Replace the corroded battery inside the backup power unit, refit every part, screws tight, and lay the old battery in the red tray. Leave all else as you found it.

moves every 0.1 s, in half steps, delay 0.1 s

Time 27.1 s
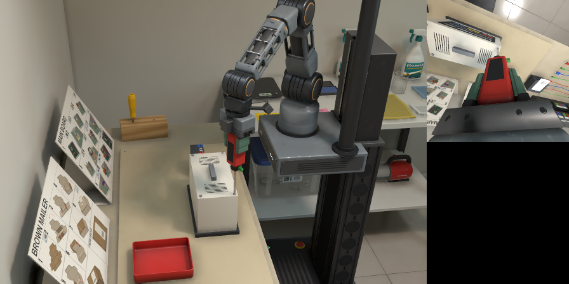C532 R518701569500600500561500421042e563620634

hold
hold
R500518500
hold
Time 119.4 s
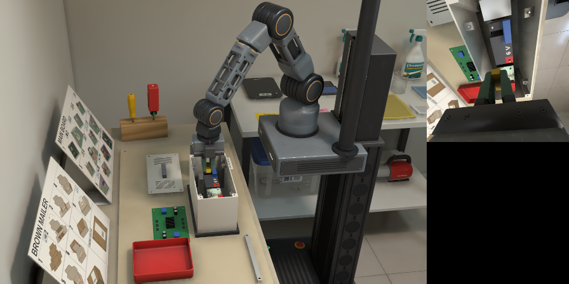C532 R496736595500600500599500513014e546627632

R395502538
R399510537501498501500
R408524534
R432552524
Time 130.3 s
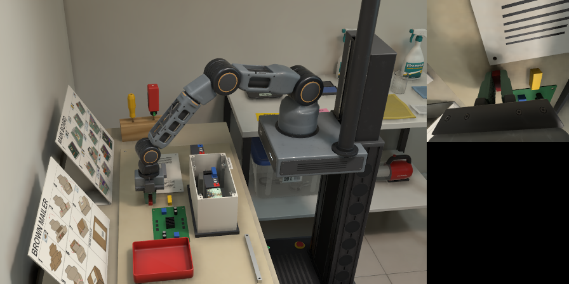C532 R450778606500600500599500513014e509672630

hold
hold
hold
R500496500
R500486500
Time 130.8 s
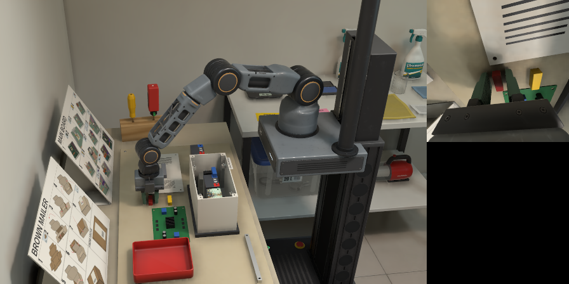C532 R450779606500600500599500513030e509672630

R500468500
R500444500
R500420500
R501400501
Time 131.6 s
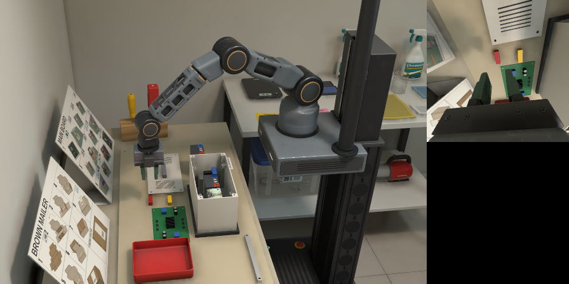C532 R452748606500600500599500513030e519649633

R577444464
R590470458
R598488455
R603498453
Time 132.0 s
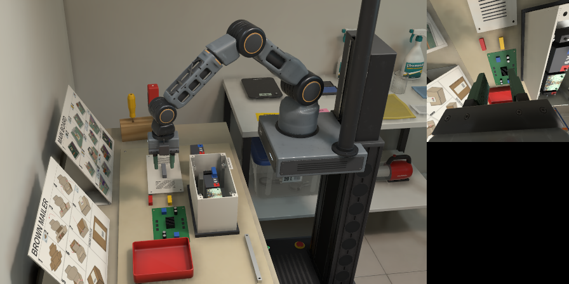C532 R466738599499600500599501514044e528640632

R603500453
R603502453
R597504456
R590506460
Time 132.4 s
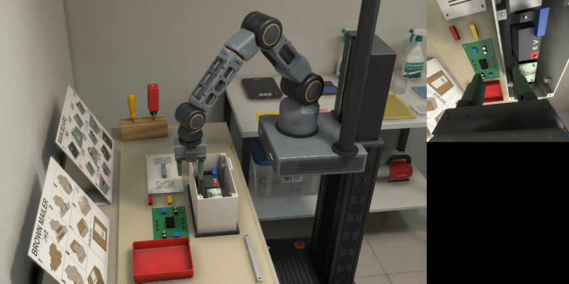C532 R487738590499600500599501514055e539632628

R573506469
R550506477
R528504486
R511502495
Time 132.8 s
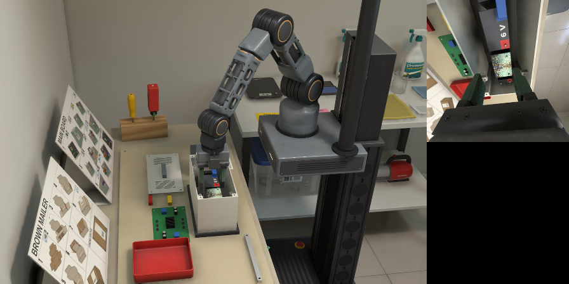C532 R503739583499600500599501514055e546630626

hold
hold
hold
hold
R500510500501502499500
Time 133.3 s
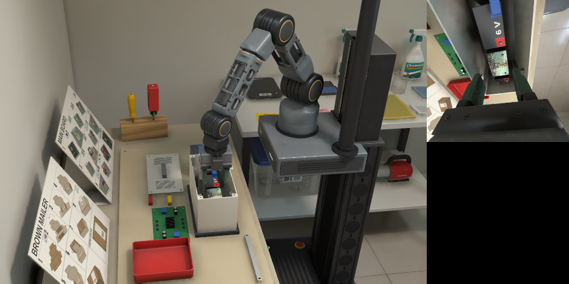C532 R504739582500600500599500514055e547630625

R500522500
R500544500
R500558500
R500564500
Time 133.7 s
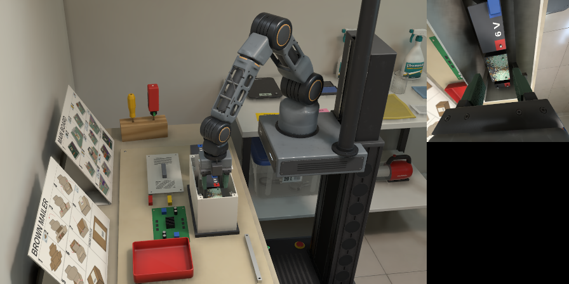C532 R504747582500600501599499513055e543634622

R500560500
R500546500
R500528500
R500512500
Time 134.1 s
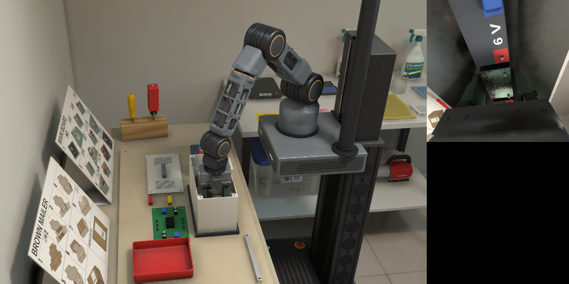C532 R504757582501600501599499513055e540639618

hold
hold
R499500501500500500460
R499500501500500500460
R500500500500500500460
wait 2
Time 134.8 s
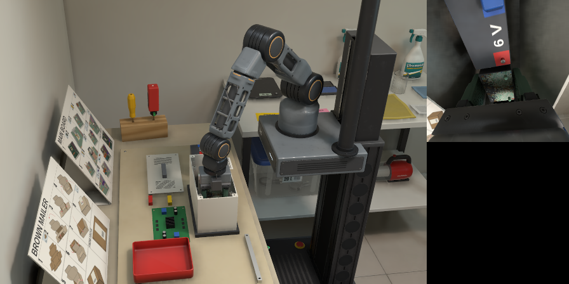C532 R504758582500600500599500513052e539639618

R500500500500500500460
R500500500500500500490
R500500500500500500490
R499500501500500500490
hold
hold
R500500500
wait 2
R500488500
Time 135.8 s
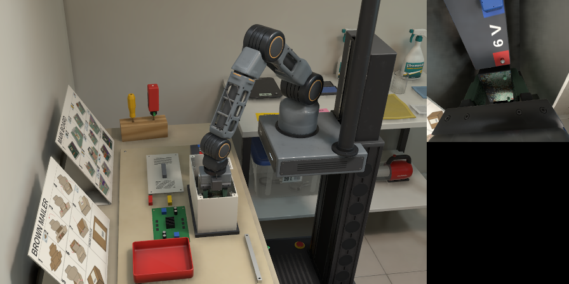C532 R504758582500600500599500513047e539639617

R500470500
R500438500
R500412500
R500388500
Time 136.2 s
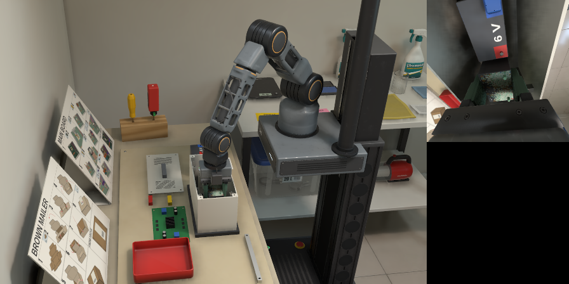C532 R504747582500600501599500513047e544633622

R500382500
R500380500
R499392499
R489414483
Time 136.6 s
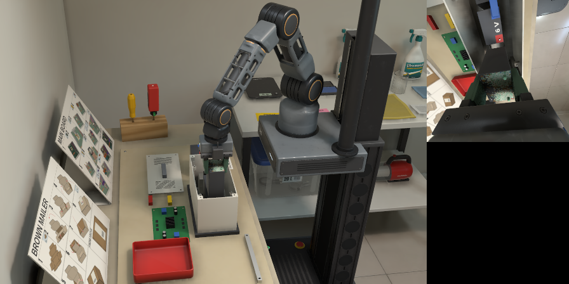C532 R504727582500600501599500513047e551626629

R476442464
R460470439
R449488419
R442496406497498500500
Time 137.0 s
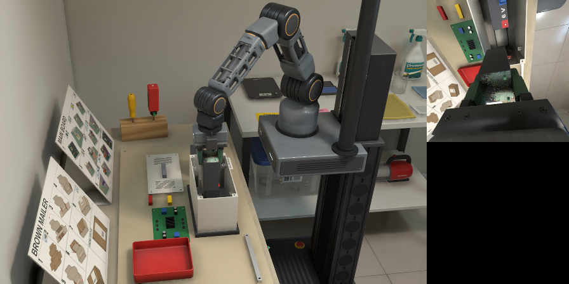C532 R498716573500600501599499513047e551626629

R439496403
R435496401
R438500404
R445518414499498501500
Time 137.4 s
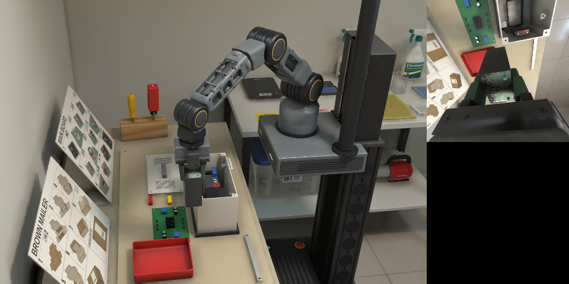C532 R485717553501600501599499513047e541640615

R457540433
R472570460
R486592480
R494598494
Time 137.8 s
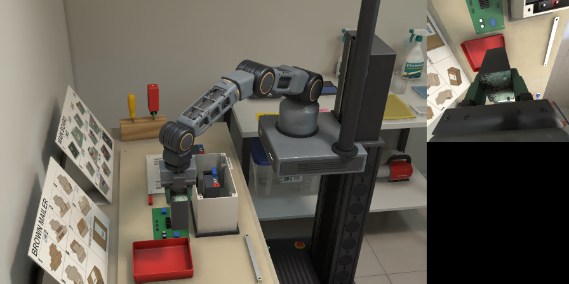C532 R477731540501600500599499514047e532665603

R499586499
R499564501
R500536503
R501512501
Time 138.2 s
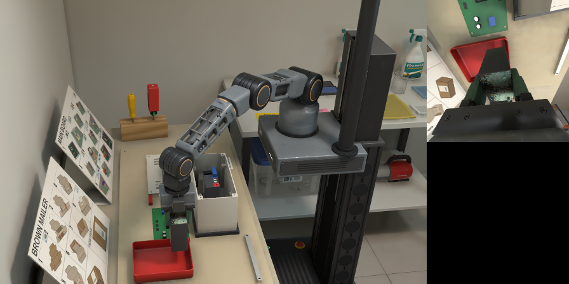C532 R477746540500600500599500514047e530672601

R501500501
hold
hold
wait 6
R500500500
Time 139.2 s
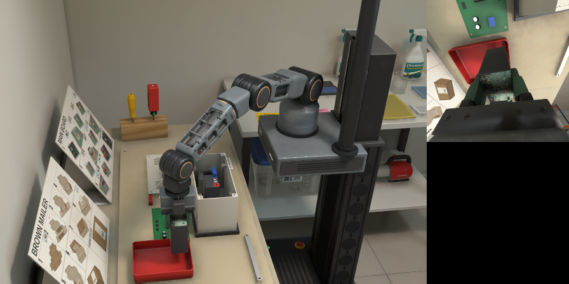C532 R477747540500600500599500514047e530672601

R500510497500502500500
R500528497
R499540499
R499540501
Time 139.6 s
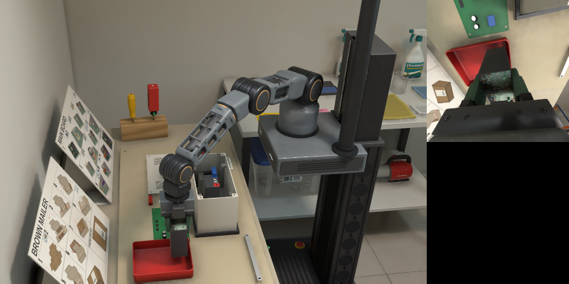C532 R477752540500600500599500513047e530674601

R500528500
R500516500
R501512501
hold
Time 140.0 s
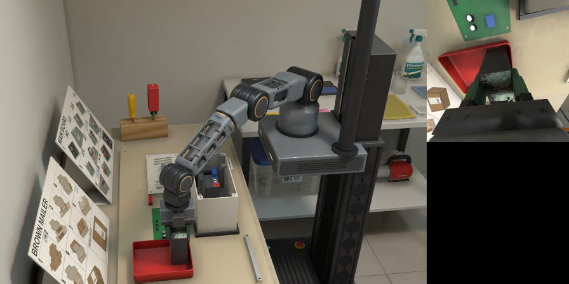C532 R477758540500600500599500513047e529679600

R501500501
hold
hold
R500496500
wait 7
R500500500500500500521
hold
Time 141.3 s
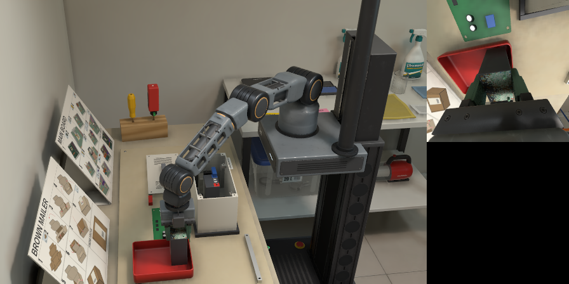C532 R477758540500600501599500513047e529680600

hold
hold
R501500501
hold
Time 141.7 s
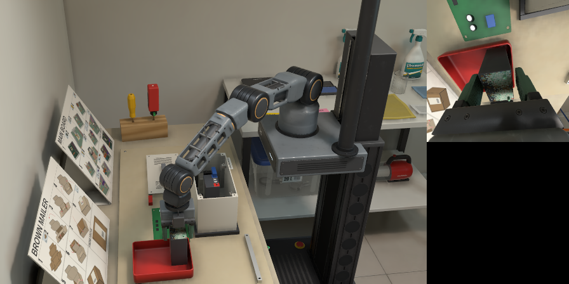C532 R477758539500600500599500513067e529680600

R500498500
R500490500
R501476501
R500448503
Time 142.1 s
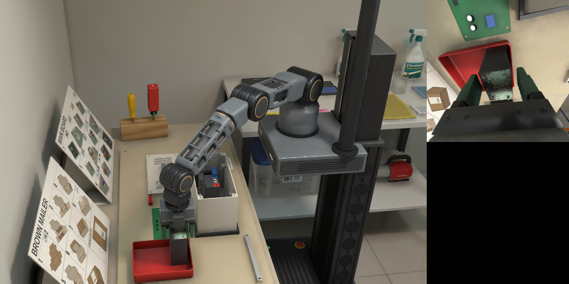C532 R477757540500600500599500513068e529680600

R500426506
R501416518
R504424538
R506446567
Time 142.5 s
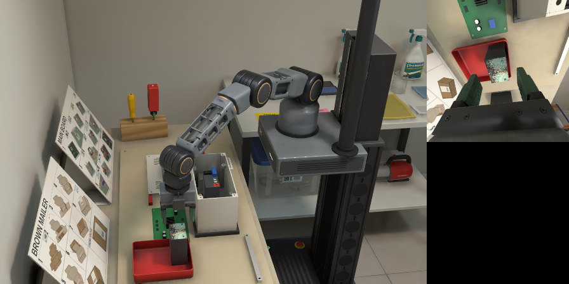C532 R477740543500600500599500514068e531664604

R509472592
R513488608
R511496612
R512500613
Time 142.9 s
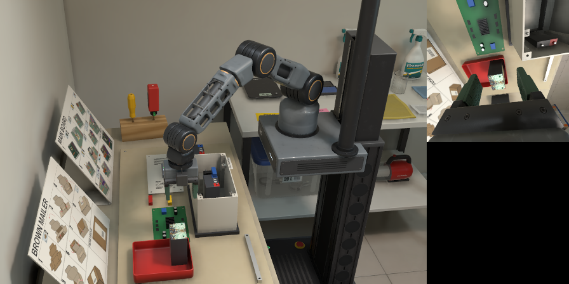C532 R479736561500600500599500514068e533650612

R512502613
R512500613
R511500615500502500500
R511500612
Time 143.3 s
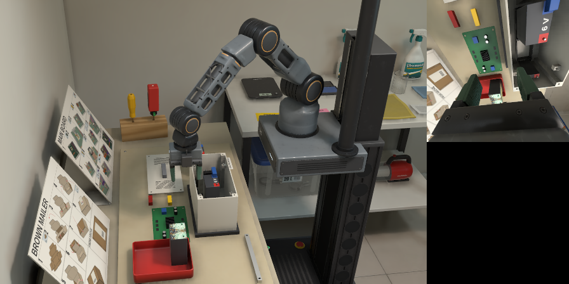C532 R482736585500600500599500514068e536637624

R511502612
R511502612
R511500615
R511500615503500500500
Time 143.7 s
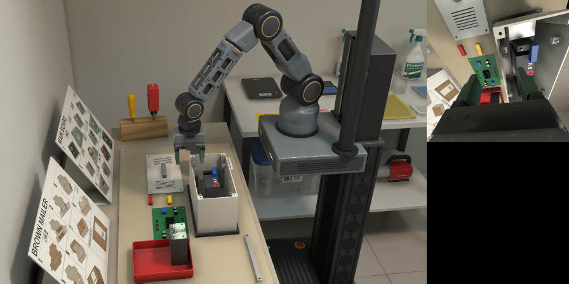C532 R484737608500600499599500513068e539629636

R511500612
R511500612
R511500612
R510506608
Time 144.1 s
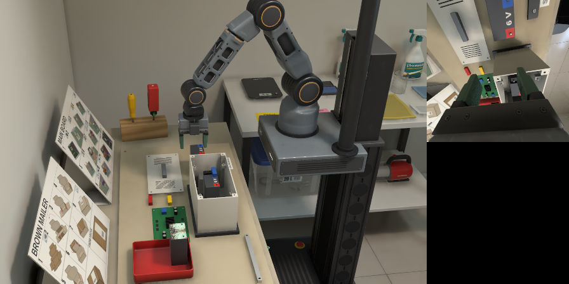C532 R487736632500600500599500513068e542625647

R508514598
R505534574
R502550548501502501500
R501548521
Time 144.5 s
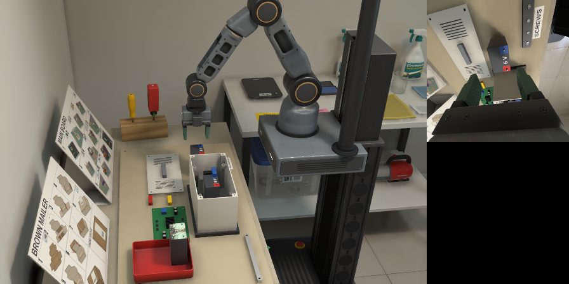C532 R489741650500600500599500513068e542624655

R500532508
R500514503
R500506500
hold
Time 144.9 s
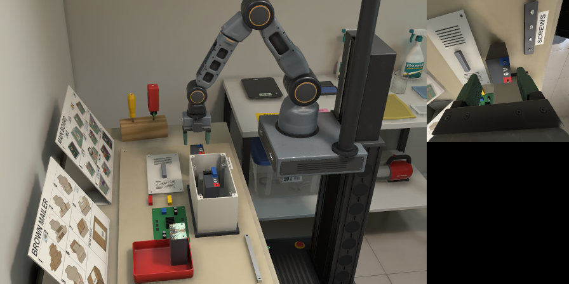C532 R489747652500600500599500512068e537627655

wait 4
R499500499
hold
hold
R500502500
R501510499
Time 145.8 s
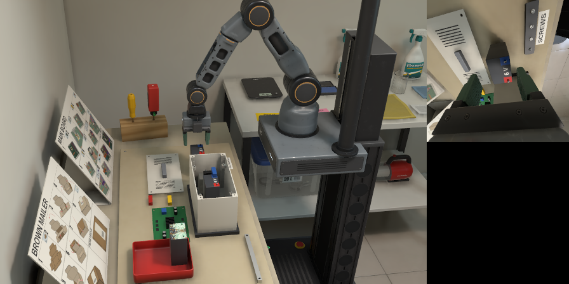C532 R489747652500600500599500512068e536627655

R504522496500498497500
R504540496
R503554497500500500460
R501548501500500500460
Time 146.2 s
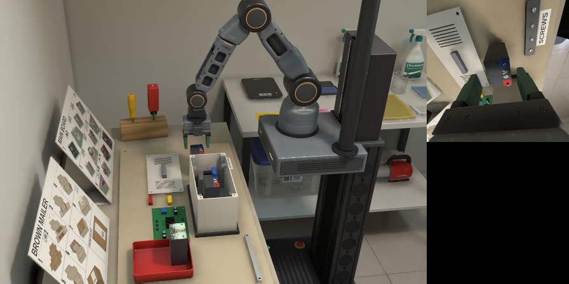C532 R489752651501600500599499513068e533629655

R501532501500500500460
R500514500
hold
R500500500500500500460
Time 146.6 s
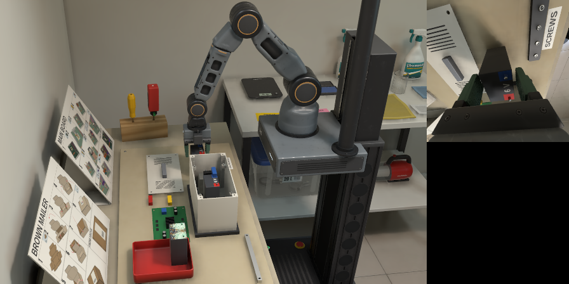C532 R490759651501600500599499513059e528634654

R500500500500500500460
R499500501500500500490
R499500501500500500490
R499500501500500500490
hold
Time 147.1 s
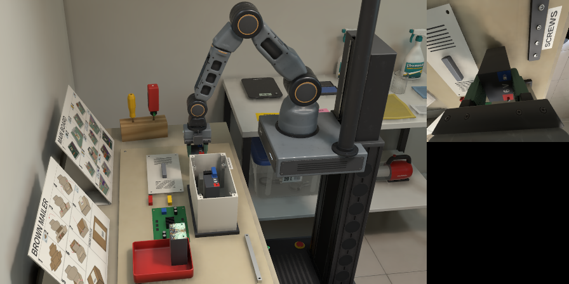C532 R490759651501600500599499513047e528634654

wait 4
R500488500
R500470500
R500440500
R500414500
R500390500
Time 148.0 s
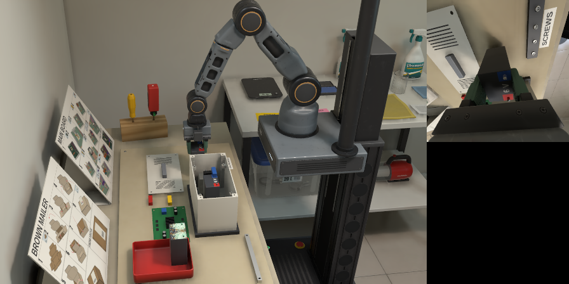C532 R490754651501600500599499513047e532630654

R499380499
R500380494
R503388486
R506410463
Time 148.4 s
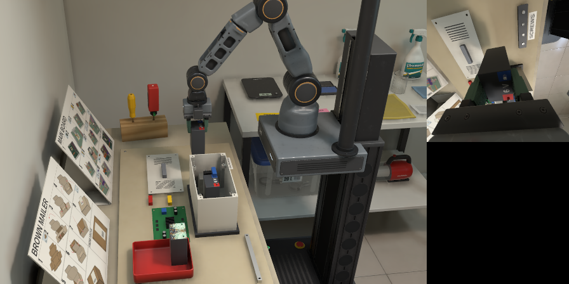C532 R490728650501600500599499512047e552619656

R512434438499500501500
R518464410
R523484391
R524494384
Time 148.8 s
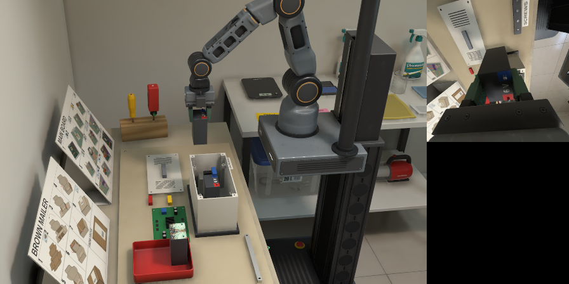C532 R493717636500600500599500512047e559617653

R524496384
R526496386
R526498386
R524500384
